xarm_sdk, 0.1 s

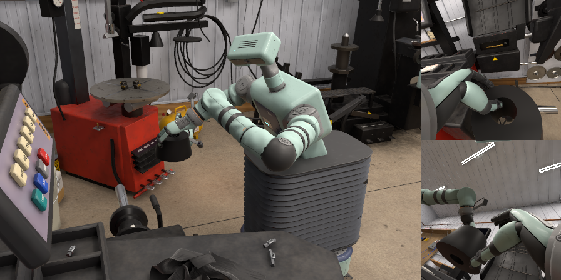R 556 30 860, 43 90 2, -4 0 100, 81, tips 13 -10 103, 18 89 104, 3 90 105. L 632 139 882, 31 -47 -83, -88 -47 -7, 24, tips 13 -21 105, 19 -56 105, 4 -59 105. Camera 878 1278 1403, -30 -86 -41, -95 33 1
right.set_servo_cartesian([556.4, 30.3, 859.9, 88.9, 2.2, 154.8])
right.set_gripper_position(850)
right.move_thumb(12.6, -10.4, 103.3)
right.move_index(17.8, 89.0, 104.3)
right.move_middle(3.4, 89.7, 105.3)
left.set_servo_cartesian([632.0, 138.6, 881.6, -175.5, -34.0, -64.4])
left.set_gripper_position(249)
left.move_thumb(13.3, -21.2, 104.5)
left.move_index(18.7, -55.8, 105.0)
left.move_middle(3.7, -59.0, 105.1)

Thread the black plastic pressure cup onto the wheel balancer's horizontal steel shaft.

right.set_servo_cartesian([557.6, 32.2, 857.3, 90.0, 0.5, 154.8])
right.move_thumb(12.6, -10.3, 103.3)
right.move_middle(3.4, 89.6, 105.3)
left.set_servo_cartesian([631.2, 138.0, 881.9, -176.1, -34.0, -64.1])
left.set_gripper_position(94)
left.move_thumb(19.7, -60.0, 84.8)
left.move_index(16.5, -30.1, 93.2)
left.move_middle(3.4, -45.2, 99.9)
